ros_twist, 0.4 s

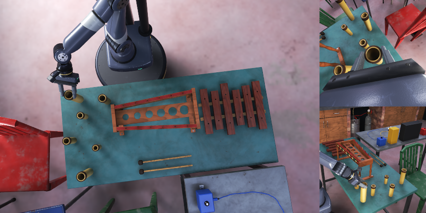R 350 -263 177, 69 -21 -70, -29 -96 0, 50. Base. Camera 587 160 1306, -11 2 -99, 13 99 0

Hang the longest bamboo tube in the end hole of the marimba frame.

twist: {linear: {x: 0.000, y: 0.001, z: 0.202}, angular: {x: -0.01, y: 0.00, z: 0.00}}
gripper: {position: 0.041}
cmd_vel: {linear: {x: 0.000, y: 0.000}, angular: {z: 0.000}}
